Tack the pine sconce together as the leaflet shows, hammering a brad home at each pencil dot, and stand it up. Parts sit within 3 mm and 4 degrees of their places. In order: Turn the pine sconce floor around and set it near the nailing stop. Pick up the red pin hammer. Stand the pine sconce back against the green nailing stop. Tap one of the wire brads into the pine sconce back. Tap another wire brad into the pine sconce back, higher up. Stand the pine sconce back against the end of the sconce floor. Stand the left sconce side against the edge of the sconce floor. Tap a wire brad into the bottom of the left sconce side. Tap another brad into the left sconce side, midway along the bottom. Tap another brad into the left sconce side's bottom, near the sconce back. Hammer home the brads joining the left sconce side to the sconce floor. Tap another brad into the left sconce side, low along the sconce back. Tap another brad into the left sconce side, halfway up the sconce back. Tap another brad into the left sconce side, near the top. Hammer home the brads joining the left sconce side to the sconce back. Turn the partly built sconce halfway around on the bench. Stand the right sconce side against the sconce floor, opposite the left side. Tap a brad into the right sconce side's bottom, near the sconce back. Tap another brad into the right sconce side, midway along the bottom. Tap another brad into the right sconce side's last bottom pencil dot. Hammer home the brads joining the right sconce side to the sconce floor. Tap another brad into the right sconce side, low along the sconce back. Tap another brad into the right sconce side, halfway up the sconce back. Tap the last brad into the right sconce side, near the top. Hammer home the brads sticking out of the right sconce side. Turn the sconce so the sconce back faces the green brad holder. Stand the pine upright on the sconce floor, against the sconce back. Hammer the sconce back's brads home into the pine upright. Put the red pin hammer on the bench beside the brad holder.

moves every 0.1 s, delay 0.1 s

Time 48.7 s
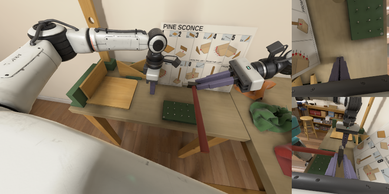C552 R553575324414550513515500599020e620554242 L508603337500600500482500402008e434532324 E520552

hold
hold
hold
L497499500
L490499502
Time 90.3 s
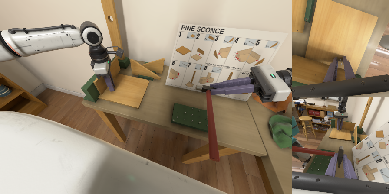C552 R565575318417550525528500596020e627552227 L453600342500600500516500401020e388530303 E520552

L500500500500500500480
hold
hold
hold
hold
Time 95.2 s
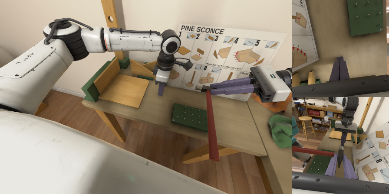C552 R565575318417550525528500596020e627552227 L519604335500600500471500404001e444531324 E520552

hold
hold
L497490501
R496500502 L493478502
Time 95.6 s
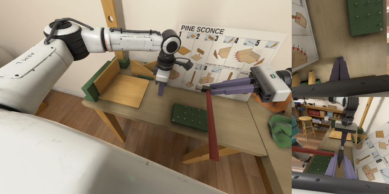C552 R565575318417550525528500596020e627552227 L518603335500600500471500404001e444531324 E520552

R475498509 L483475505500500500500e484484499
R451497517 L471481506
R440497521 L459486510500500501500
R440496522 L451488511
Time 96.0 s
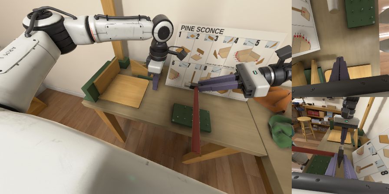C552 R551574323417550525528500596020e624553232 L509594337500600500471500404001e437526323 E520552

R441496521 L449489511500500501500
R441496521 L449490511
R441496522 L448490511500500502500e461495487
R441496522 L448489511
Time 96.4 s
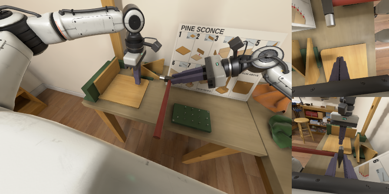C552 R525573333417550524528500596020e616554248 L486589342499600501471500404001e417525320 E520552

R441496522 L449489511
R441498522e465493534 L449490512500500501500
R446503520 L448490512
R452510517 L452490511500500502500
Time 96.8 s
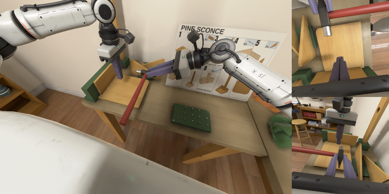C552 R498572342417550524528500596020e601552265 L463584348498600501471500404001e401525312 E520552

R459520514 L471494506
R467527511
R482518506 L500500500
R495506502
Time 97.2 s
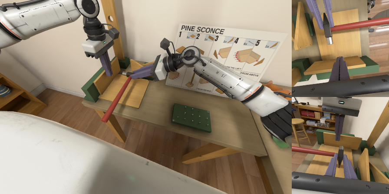C552 R481581347417550524528500596020e586554273 L453582350497600501471500404001e393525307 E520552

hold
hold
hold
hold
R493499502 L501502511
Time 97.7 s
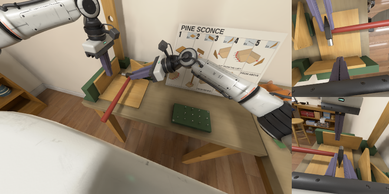C552 R481582348417550525528500596020e585555273 L453582350496600501471500404001e393525307 E520552

R485499505 L501504520
R481499507 L499504517e506497504
R482500506499499501500 L497502510
R485501504 L496500505
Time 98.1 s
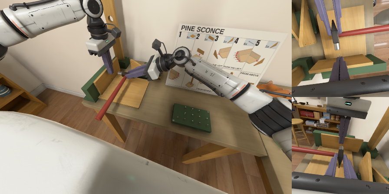C552 R475582350417550524528500596020e580555275 L452584356496600500471499404001e396525309 E520552

R489503503 L495501502
R494503502 L496500501
R498501500
hold
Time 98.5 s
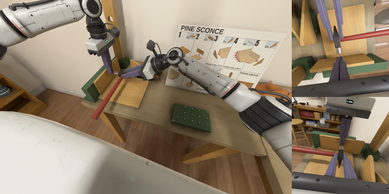C552 R471583351416549524527500596020e574555277 L452584357497600501470500405001e396525309 E520552

hold
R496499501
R493499502
R491499502500500501500
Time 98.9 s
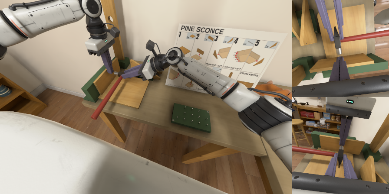C552 R470583351416549523527500596020e574555277 L452584357497600501470500405001e396525309 E520552

R493499502
R493499501
R491499501500500502500
R491499501
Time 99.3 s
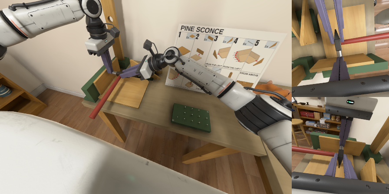C552 R468583352416549524527500596020e571555278 L451584357497600501470500404001e395525309 E520552

hold
hold
R489498501
R487498502
R484498502500501503500
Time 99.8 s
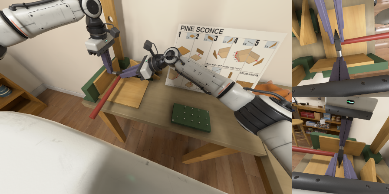C552 R468583352416549523527500596020e571555278 L451584357497600501471500404001e395525309 E520552

R483497502
R483497502
R482497502 L496500501
R486498501
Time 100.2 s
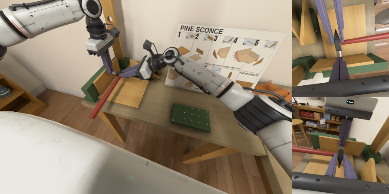C552 R467583352416549523527500596020e570555278 L451584357496600501471500404001e395525309 E520552

R489498500500501502500
R490498500
R491498500 L496500501
hold
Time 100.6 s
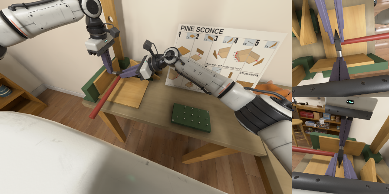C552 R468583352416549524528500596020e571555278 L451584357497600501470500404001e395525309 E520552

hold
L499501500500500500500
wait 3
L499501500500500500533
hold
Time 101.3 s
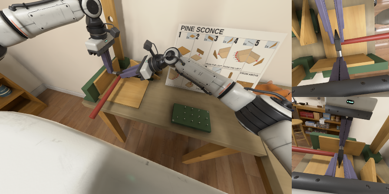C552 R468583352416549524528500596020e572555278 L452584357497600501471500404001e395525309 E520552

hold
hold
hold
hold
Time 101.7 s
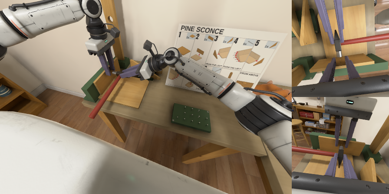C552 R468583352416549525528500596020e572555278 L452584357497600501471500404034e395525309 E520552

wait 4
L498500501
L498500501500500501500
hold
hold
hold
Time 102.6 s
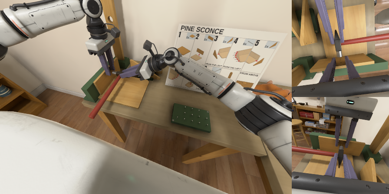C552 R468583352416549525528500596020e572555278 L452584357496600501471500404034e396525309 E520552

R493499499
L502501499
L507502497
R492497499 L512502496
L513502496
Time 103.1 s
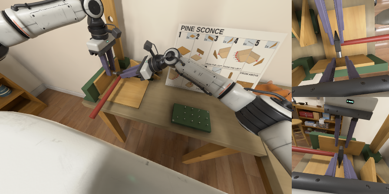C552 R468584352416549525528500596020e572555278 L453584357496600501471500404034e396525310 E520552

L512503497
L509504498
L505503498
hold
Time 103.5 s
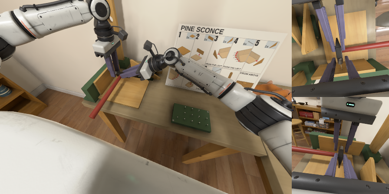C552 R468584352416549525528500596020e572555278 L458585355496600501471500404034e399525312 E520552

L499500500
L499500501500500499466
hold
hold
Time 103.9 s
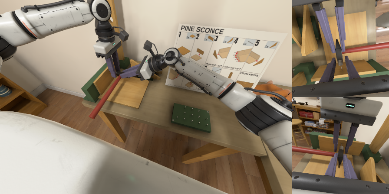C552 R468584352416549525528500596020e572555278 L459586355497600501471500404034e399525312 E520552

hold
hold
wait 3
R490497498 L498500499
R489496498 L497499499
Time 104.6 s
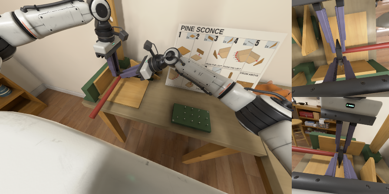C552 R468584352416549525528500596020e572555278 L459586355497600501471500404020e399525312 E520552

R487496499
R486497500 L497500500
R485498500500499503500
hold
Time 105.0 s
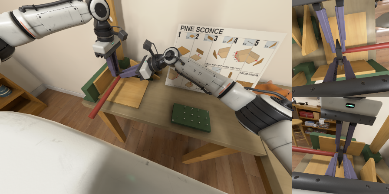C552 R467583352416549524528500596020e571555278 L458585355497600501471500404020e398525311 E520552

L496501500
L496501500500500500500
L498501500
hold
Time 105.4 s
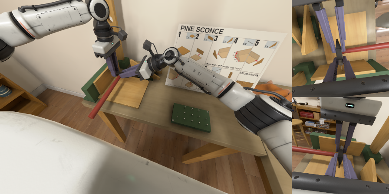C552 R467583352416549524528500596020e571555278 L458585355497600501471501404020e398526311 E520552

hold
R485497500
R483497500500500503500
R480497501 L498501501
R477496501500500504500 L497501501
R476496501
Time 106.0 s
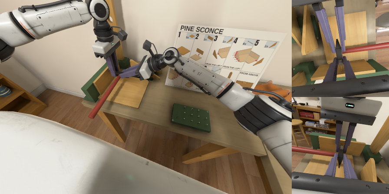C552 R467583353416549524528500596020e570555278 L458585355497600501471500404020e398526311 E520552

hold
R475496500 L496500500
hold
hold
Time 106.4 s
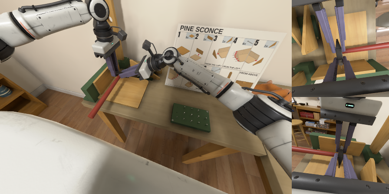C552 R466583353416549524528500596020e570555278 L457585355497600501471500404020e398526311 E520552

R475496501
hold
L497501500
R474496500501500505500
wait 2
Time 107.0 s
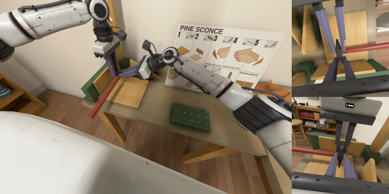C552 R467583353416549524528500596020e570555278 L457585355496600502471500404020e398526311 E520552

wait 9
L497501500
hold
hold
hold
hold
R474495500
hold
L497501500
hold
hold
hold
L497501500
hold
hold
hold
R474496500
hold
L497501500
hold
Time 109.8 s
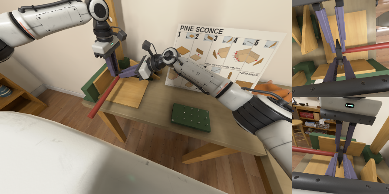C552 R466583353416548524528500596020e569555278 L457585355496600502471501404020e397526311 E520552

hold
hold
R474495500
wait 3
L497501500
hold
hold
R480496499500500503500
R486497498
R492497498500499502500
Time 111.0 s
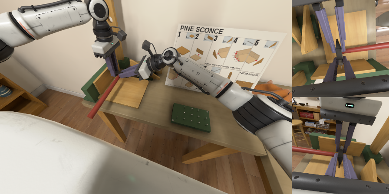C552 R466583353416549524528500596020e570555278 L457585355497600501471500404020e398526311 E520552

R497498497500499501500 L496501500500500500515
R501498497 L497501500
R504499497499499501500
R505500498 L501500500
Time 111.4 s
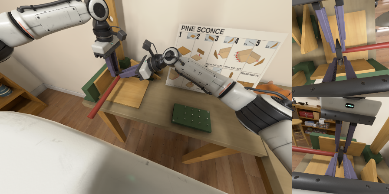C552 R468583352416549524528499596020e572555278 L458585355497600502470501404035e398526311 E520552

R504499499
hold
R500499500
R499500500 L499500500
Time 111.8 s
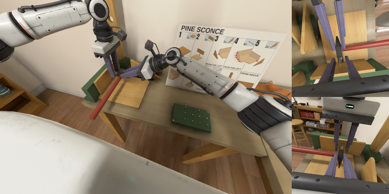C552 R469583351416549524527500596020e574555277 L458585355497600501470500404035e399526311 E520552

hold
L500500500
R500499500
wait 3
L501499500
hold
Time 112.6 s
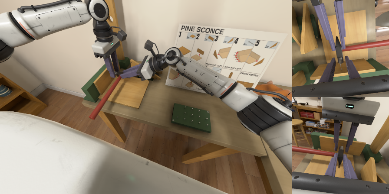C552 R469583351416549524527500596020e573555278 L458585355497600501470500404035e398526311 E520552

hold
hold
R519497494 L502485499
R540495488 L504472499500498500500
R551494485 L504474502501490498500e501490499
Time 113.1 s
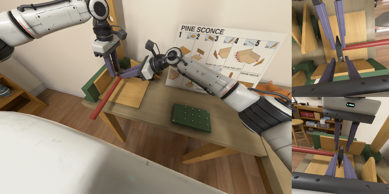C552 R472583350416549524528500596020e577555276 L458583355497600501470500404035e399525311 E520552

R552494483 L501483508503482495497e496493496
R554494480 L497491513504473492500e490498493
R557495477 L497494515505467490500
R560494477 L497495516506466489500
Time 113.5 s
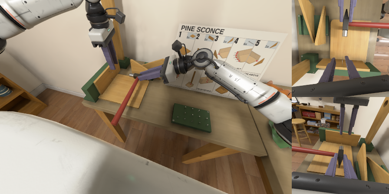C552 R495580343416549524528500596020e596556267 L459574358503600505497505400033e398522310 E520552

R561494476 L496497516506467489500
R560494476499500500500 L495497517505467490500
R560495476 L495497517505468490497
R559494476499503500500 L495496516505468490500
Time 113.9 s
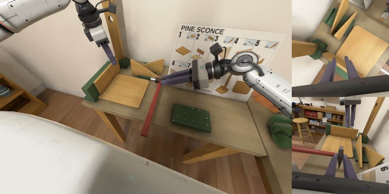C552 R521578333416549524528500596020e613556251 L457573365513597518548510413032e392524306 E520552

R557494476499507501500 L494496516505467490500e492500493
R555494475499512501500 L494497517506466490500e494498494
R554494474499516500500e525484437 L494499518506467490500
R553494473499519500500 L496506515504477493500
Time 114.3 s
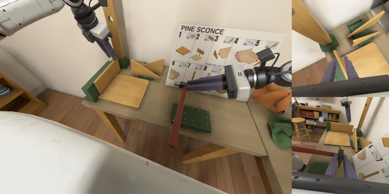C552 R547575322419549534538500592020e625554230 L455571373514593534586505449029e388524303 E520552

R552493474499520501500 L499512512502488496500
R552494474499520501500 L501510507501495498500
R552494474499520501500 L500504502
R552493473499520501500
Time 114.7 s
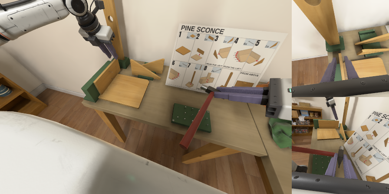C552 R570572311434549557565500576020e631544199 L454575378513591540596500470029e388526303 E520552

R548494475499519500500
R529496485499512500500
R509499495
hold
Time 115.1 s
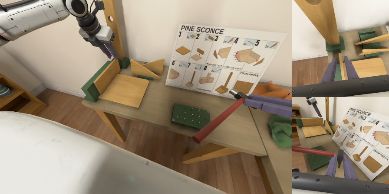C552 R589570301452549572583500556020e627530178 L454575378513590541595500470029e388526303 E520552

R500500501
L500501501
L502509504
L503518508
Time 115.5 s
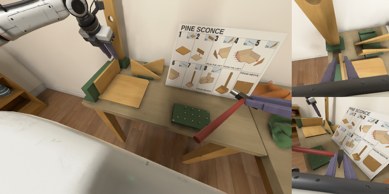C552 R590570301451550572583500556020e627530178 L454575378513590541595500470029e388526303 E520552

L503521509
L503519508
L502511505
hold
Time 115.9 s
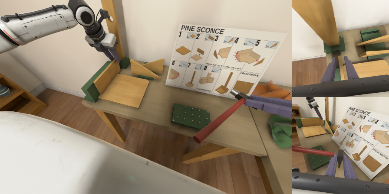C552 R590570301451550572583500556020e627530178 L455583382513591540595500470029e390528305 E520552

hold
L500500500500499500471
hold
hold
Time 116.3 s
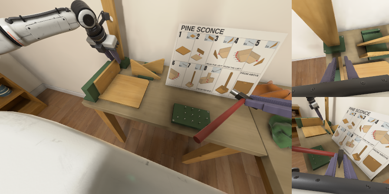C552 R590570301451550572583500556020e627530178 L455584383512591541596500471029e391528305 E520552

hold
L500500499
hold
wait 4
L504494497500501500500
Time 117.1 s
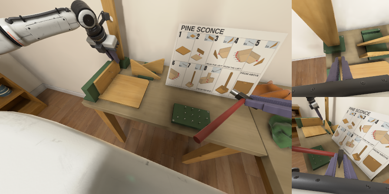C552 R590570301451550572583500556020e627530178 L455584382512591541596500471010e391528305 E520552

L510489493500504500500
L519489485500510500500
L526494476499516501500
L530497468499522500500
